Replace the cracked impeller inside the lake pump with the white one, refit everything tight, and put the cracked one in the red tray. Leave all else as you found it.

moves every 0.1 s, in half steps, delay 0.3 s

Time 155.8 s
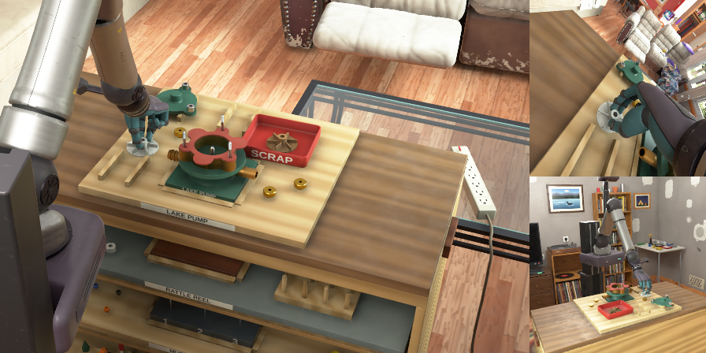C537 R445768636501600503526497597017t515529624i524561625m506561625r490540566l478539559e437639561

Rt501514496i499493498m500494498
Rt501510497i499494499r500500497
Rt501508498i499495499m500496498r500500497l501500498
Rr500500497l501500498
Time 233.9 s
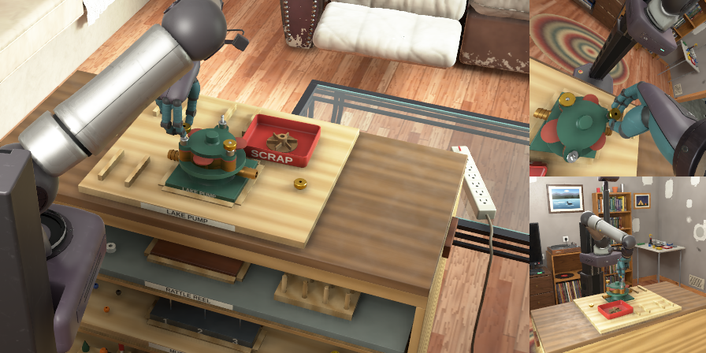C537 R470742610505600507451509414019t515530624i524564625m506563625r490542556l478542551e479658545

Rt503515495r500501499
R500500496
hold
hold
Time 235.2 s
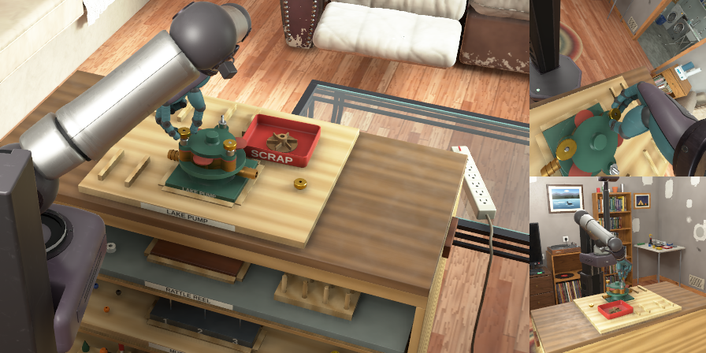C537 R470745610509600500401509489019t514529624i524564625m506563624r490543556l478542551e483655534

R499500498503656501500
R499500498502654499500
R500500496502650499500t504517495i498493498
R500500496502630499500
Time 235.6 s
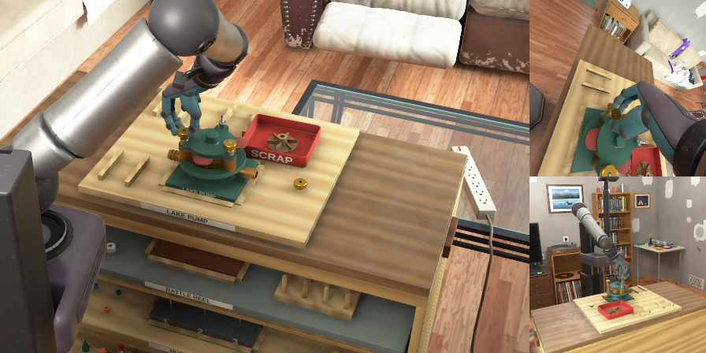C537 R470745610506600493429510569019t514529624i524564625m506563624r490543556l478542551e477643521

R500500496502606499500
R500500496502586499500e392472578
R500500496502578499500
R500500496502572499500e389492586
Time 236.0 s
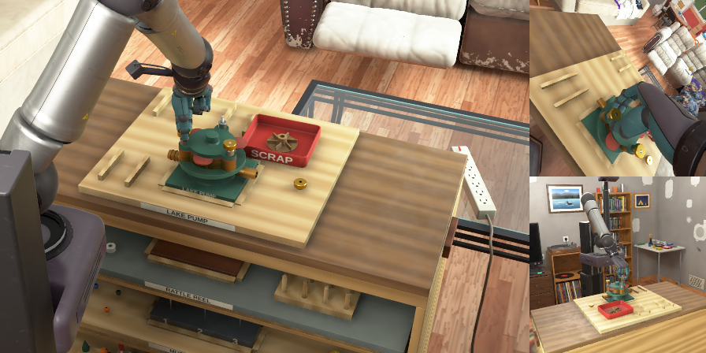C537 R470745610499599490500510599019t514529624i523564625m506563624r490543556l478542551e458629522

R500500496502570499500
R500500496502568499500e386508590
R500500496499566498500
R500500496499568498500e392524585
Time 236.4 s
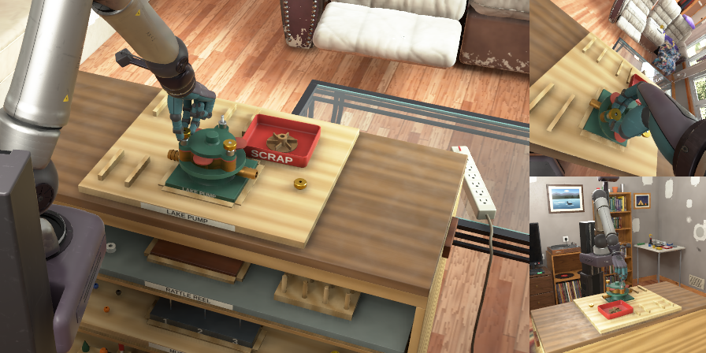C537 R470745610495600492542510590019t515529624i523564625m506563624r490543556l478542551e440623531

R500502496499580498500
R500500496499594498500e378550592
R500500496498608496500
R500500496498624496500
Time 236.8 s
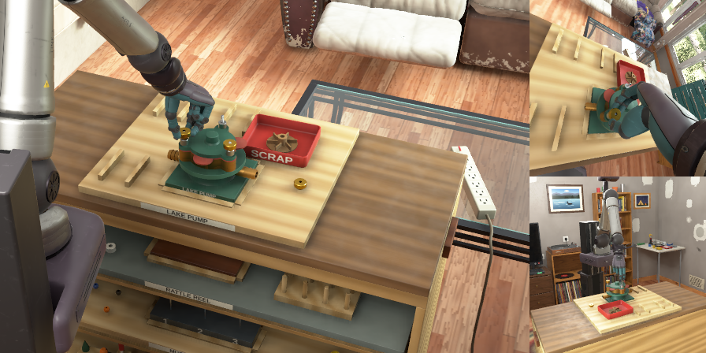C537 R470745610492600494573510568019t515530624i523564625m506563624r490543556l478542551e422623540

R500500496498640496500
R500500496499650498500
R499500494499654498500t501516495i499491498e468606612
R499500494499656498500
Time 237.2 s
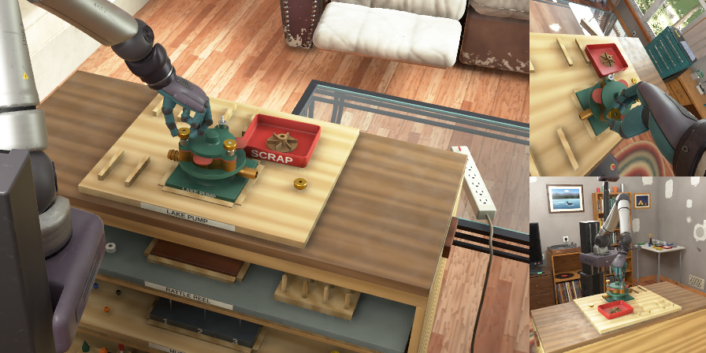C537 R470745610490600499599510513019t516530624i523564625m506562624r490543556l478542551e403629551

R499500494499656498500
R499500494498656501500
R497500495498656501500
R497500495499656503500
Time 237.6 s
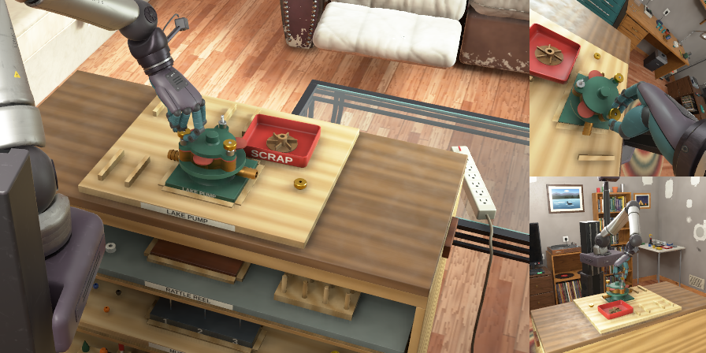C537 R470745610494600507574509434019t515529624i523564625m506563624r490543556l478542551e394643565

R497500495499648503500t502512497i500494498m500497499
R499500494499612503500t500503500i500498500m500499500
R499500494499570503500t500499500i500501500m500501500
Rt501497500i499504500m500504500
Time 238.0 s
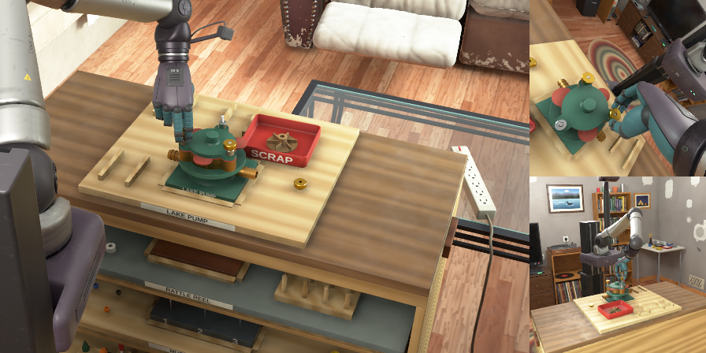C537 R470745610502600509497509400019t515529624i523564625m506563624r490543556l478542551e401654577

R500500496500514500500i499505500
hold
R501500497500502500500
Rt501500499
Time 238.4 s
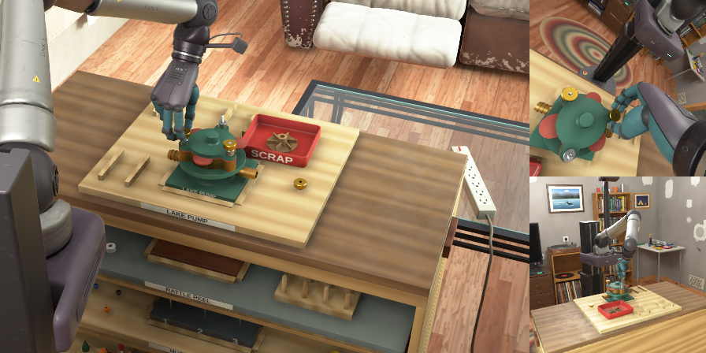C537 R470745609504600508458509410025t513525624i523566625m506565625r490543556l478542551e409658580

hold
R500502496500470500500
R500502496502422499500
R501502497502378499500
R501500497500354500500
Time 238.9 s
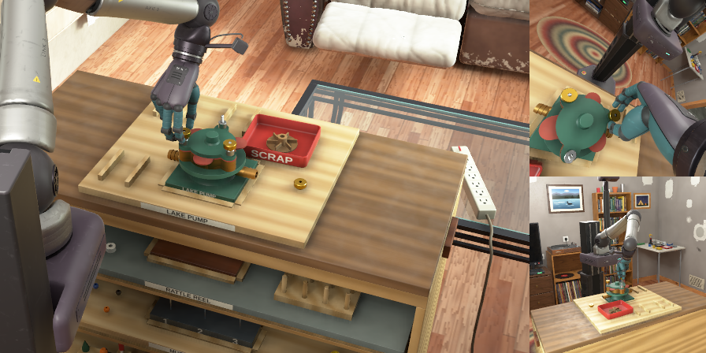C537 R470744609504600507457508410028t515525623i522569625m506567625r490543556l478542551e410658580

R502498499500344500500t500500501i501500500m500502500r500499502l500499501
R504498498499342498500r500498506l501498505
R502498499499340498500r500498506
R502498499499342498500
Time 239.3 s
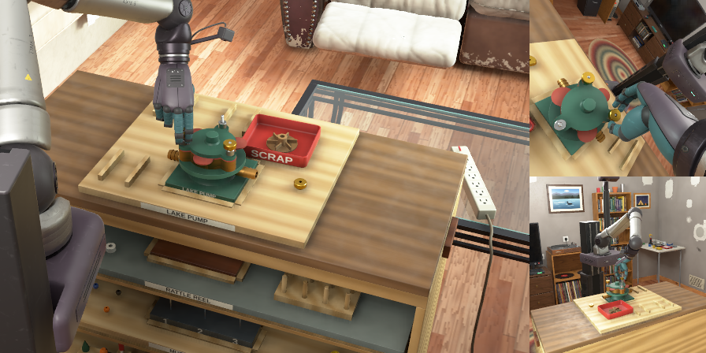C537 R470745609498600509519509402028t515525623i522569625m506567625r490543556l478542551e402654576

R502498499499342498500i500501500r500500502l500500502
R502500499502342499500m501501501r500500502l500500502
R500500500502348499500
R500500500502362499500r500500502l500500502
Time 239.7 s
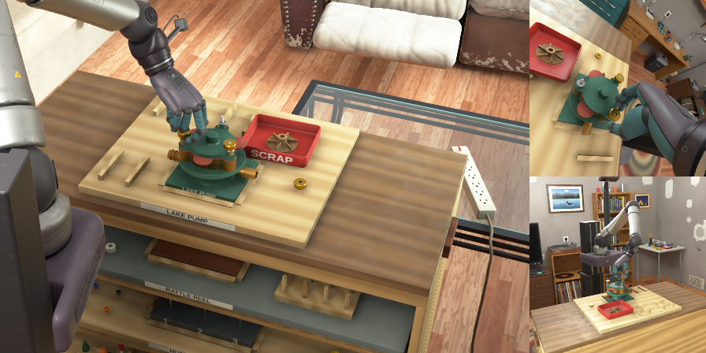C537 R470745609492600504588509453029t515524624i523569625m506569625r490541562l479540555e394642565

R498498501502374499500r500500502l500500502
R499498498504394498500
R501496497504412498500r500500502e616480463
R501496497504426498500r500499501l501500501
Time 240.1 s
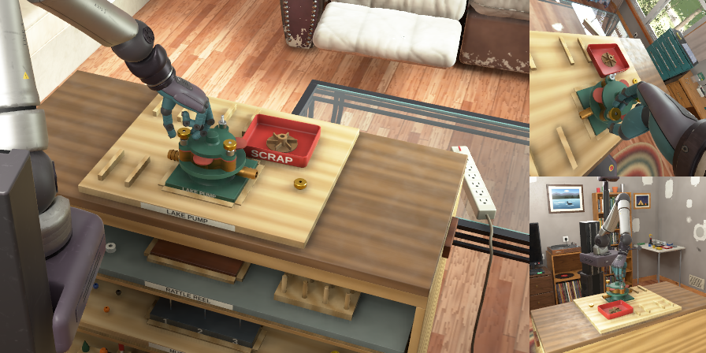C537 R470745610491599496594510534030t515524624i523570625m507570626r490541564l478539558e403630551

R501496497502432499500e611500472
R501498497503432501500e618506468
R503498496501432502500
R503498496501432502500
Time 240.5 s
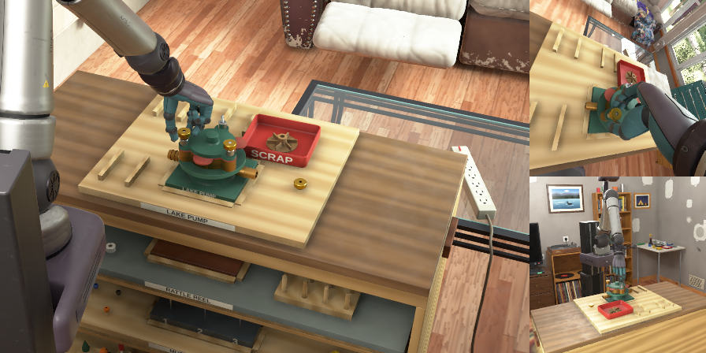C537 R469745610494600493565509575030t515524624i523570625m507570626r490540566l479539559e421623540

R503498496501432502500e614530473
R501498497503432501500
R499498498504416503500e616548478
R498498496501390502500
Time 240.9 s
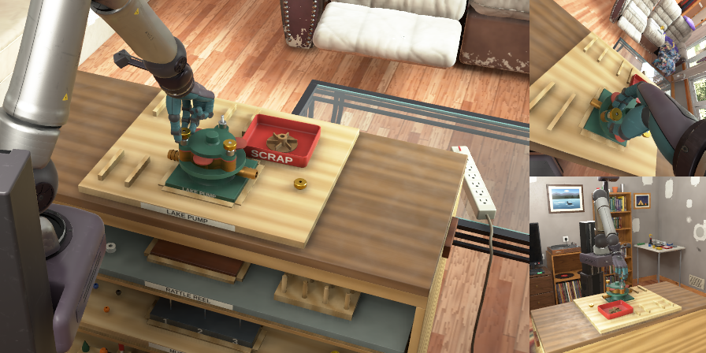C537 R470745610497600490533510594030t515524624i523570625m507570626r490540566l479539560e440623531

R501498497501366502500
R502498495503352501500
R502500495504346503500
R501500493501344502500
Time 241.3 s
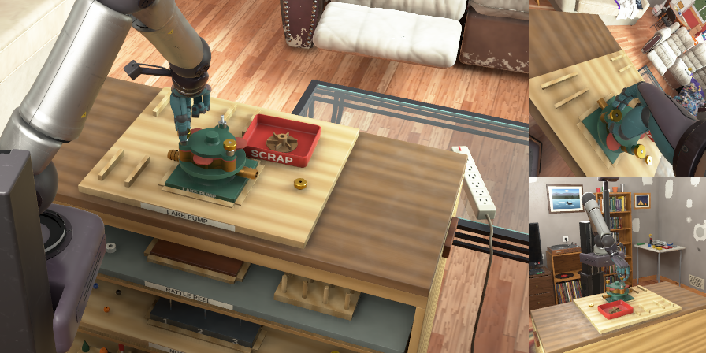C537 R469745610502599490483510598030t515524624i523570625m507570626r490540566l479539560e457628523

R501502493501342502500
R500502491500342500500
R500502491500342500500
R498502492497344499500
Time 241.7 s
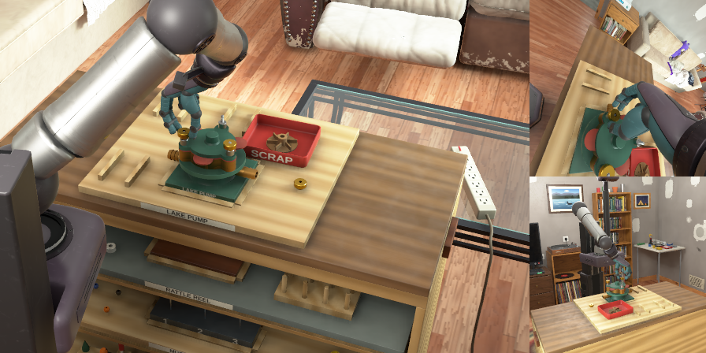C537 R470744610508600496414509551030t515524624i523570625m507570626r490540566l479539560e476642521

R499502494497344499500t500504500i500495500m500494500
R500502496496344497500
R498502496497368499500t500504500i500495500m500494500
R498500496498416496500t500504500i500496500m500499499
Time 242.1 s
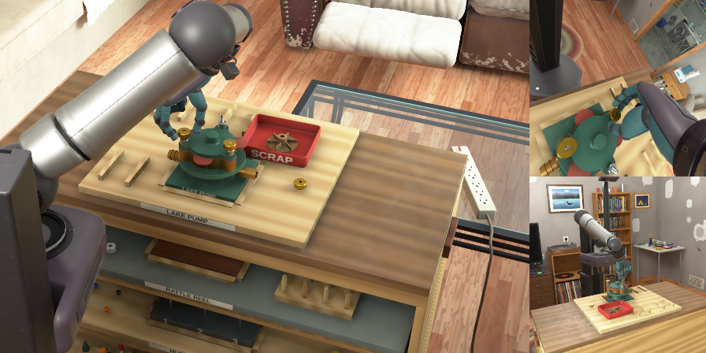C537 R470744610508600504406509466030t515525624i523570625m507570626r490540566l479539560e483654534

R498500496499486498500t500505499i500497499m500496498
R498502496499560498500t500511497i500495498m499494497r500500497l500500497
R498502496500614500500e519514484
R497500499500642500500t500512497i499495499m499493498
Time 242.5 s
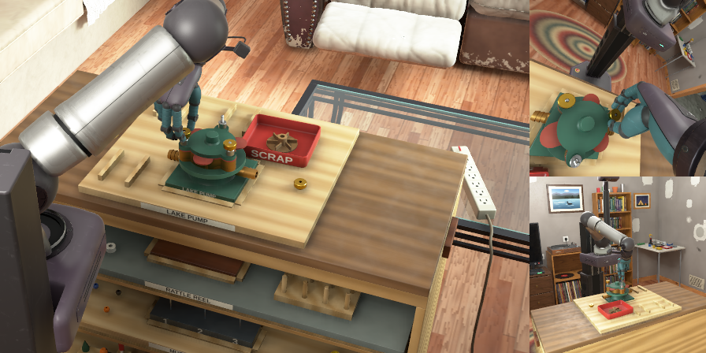C537 R470744610504600507448509415022t516528625i523564626m507565626r490540566l479539560e480658545

R497500499500652500500t501512497m500493498r500500497l501500498
R498500501501656502500t501514496i499494499m500492498l501501498
R498500501501656502500t502515495i499493498m500491497r500500497l501500498
R498500501503656501500t502516495r500500497l500500498
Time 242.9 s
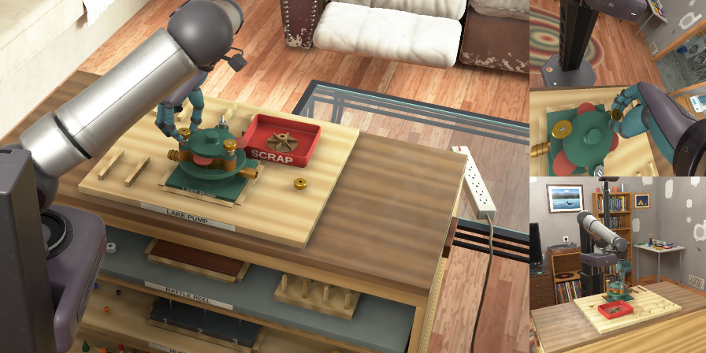C537 R470745609509600503410509458020t515529624i524563625m506564625r491540563l479539557e482656539

R500500500502656499500t501513496i499494498m500492497l500500498
R500500500502656499500t500511497i499496499m500494498r499501497l500500498
R502500499502654499500l500501498
R502502499502652499500t500512497
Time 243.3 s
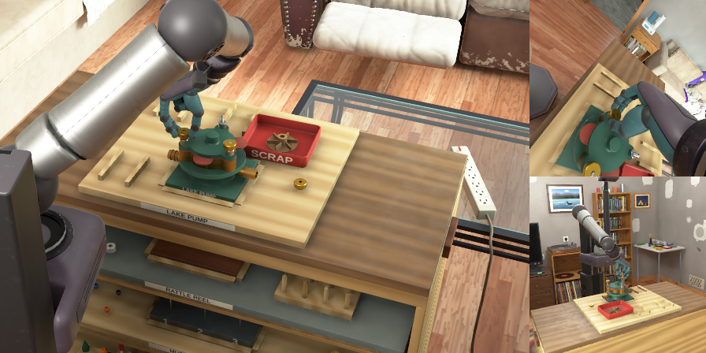C537 R470745610508600495410509543019t516529624i524562625m506564625r491540560l479540554e480647526

R503502496502638499500t501513497i499495499m499493498r500501499
R504500496502614499500t501515495i499495498l500501499
R504500496502592499500t502517495i499494498m499492497r500501499
R504502496502578499500r500501499e397480580
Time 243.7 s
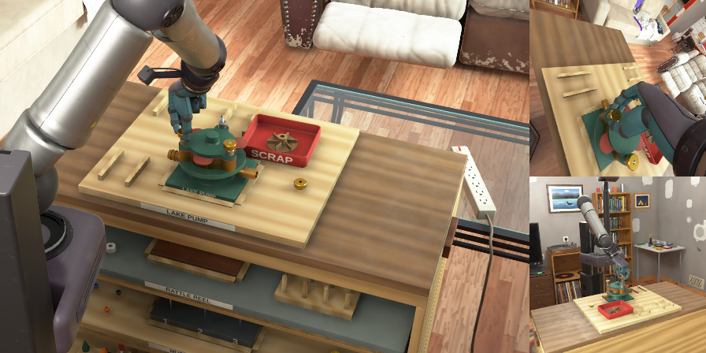C537 R469745610502599490475510596019t515529624i523562625m507564625r490541557l479541552e465633520

R502502495502572499500r500502499e395488586
R502502495501570497500m500492497e390498588
R502502495499568498500
R502502495499566498500
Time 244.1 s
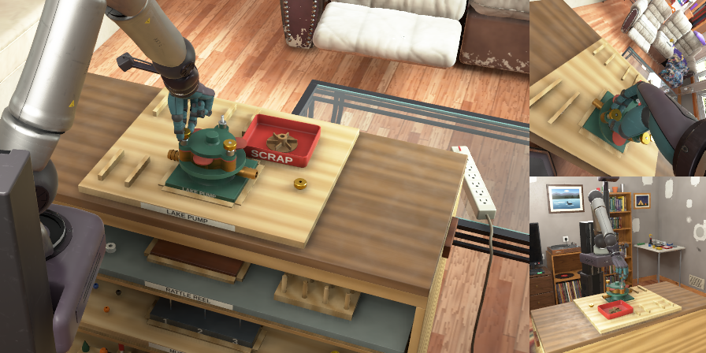C537 R470745610497600491529509595019t516529624i523562625m506564625r490542556l478542551e446624528

R502502495497566499500e390522588
R502502495497572499500
R504502494497586499500e384544591
R504502494497602499500
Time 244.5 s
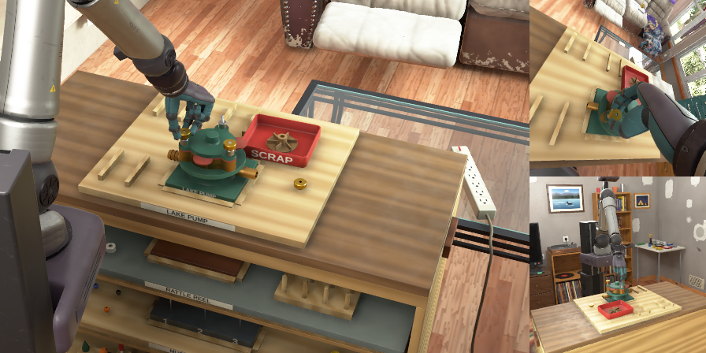C537 R470745610494600494563509577019t516530624i523563625m506564625r490543556l478542551e428623537

R503502492496620497500
R501502493496636497500
R501502493496646497500e417602612
R500502491496652497500t499516495i499493498m500492498
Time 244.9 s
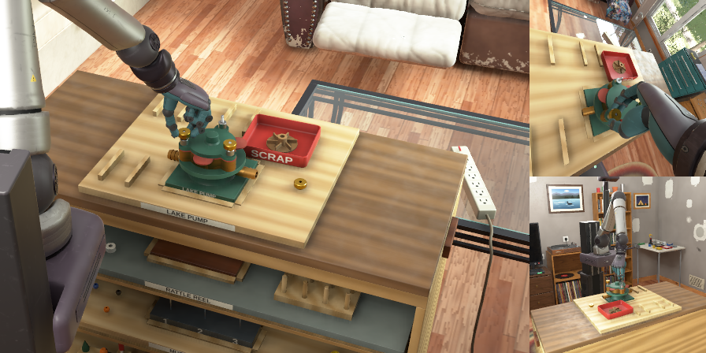C537 R470745610490599498592510538019t516530624i523563625m506564625r490543556l478542551e410626546

R498502492497654499500
R498502492497656499500
R496502493496656502500
R496502493496654502500
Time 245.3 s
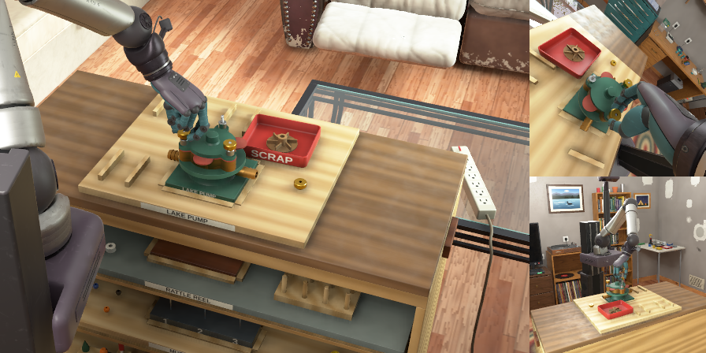C537 R470745610492600505591509459019t516529624i523562625m506564625r490543556l478542551e394638560

R496502493499654503500
R496502496499652503500t500515495i499494498m500493497
R496502496499624503500t500507498i500497499m500497499
R498502496499584503500t500499500i500501500m500501500
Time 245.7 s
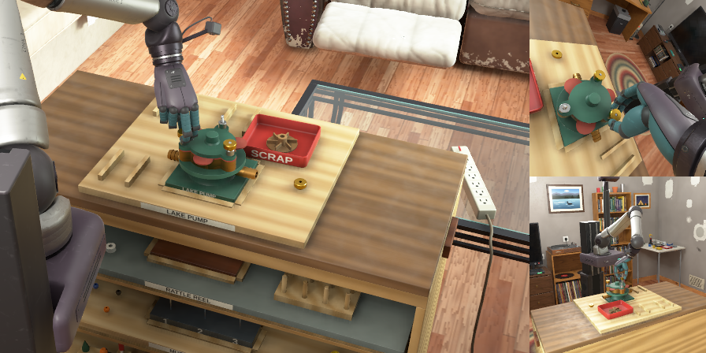C537 R470745610499600509526509404019t515529624i524562625m506564626r490543556l478542551e397651573

R498500496499544503500t500498500i500503500m500503500
Rt500496500i500505500m500505500
R498502496500506500500
Ri500503500
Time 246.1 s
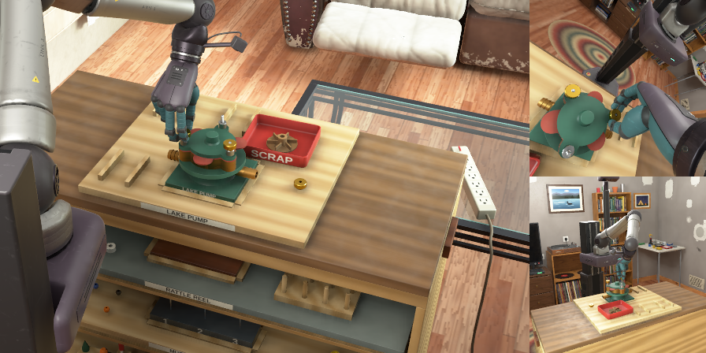C537 R470745610504600508462509408022t515527624i524563625m507565626r490543556l478542551e408658580

Ri500502500m500502500r500499502l500499501
R501500497m500501500r500497503l500499503
Ri500501500r500498506l500499503
Rr500499504l501498506
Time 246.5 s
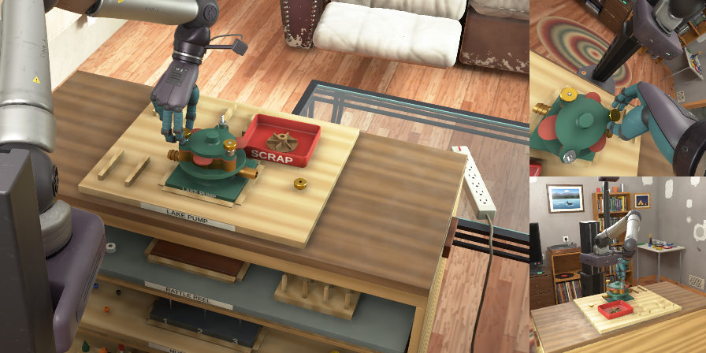C537 R470745610504600507457508410029t515524624i524567625m507569626r490543556l478542551e409658580

R503500496
R504500498m499499500r500501504l500500503
Rl500500502
Rr500500502l500500502
